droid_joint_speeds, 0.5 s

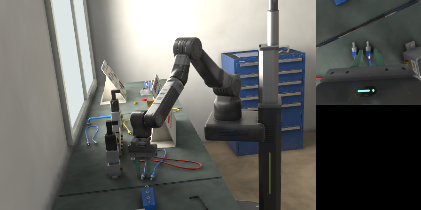R joints -70 63 60 8 45 -29, 332 626 14, -2 24 -97, 100 7 0, 30. Torso joints 504. Base. Camera -164 1883 678, 30 -92 -27, -95 -29 -8

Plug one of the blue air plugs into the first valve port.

[0.00, 0.00, 0.00, 0.00, 0.00, 0.00, 1.00, 0.000, 0.000, 0.000, 0.000]
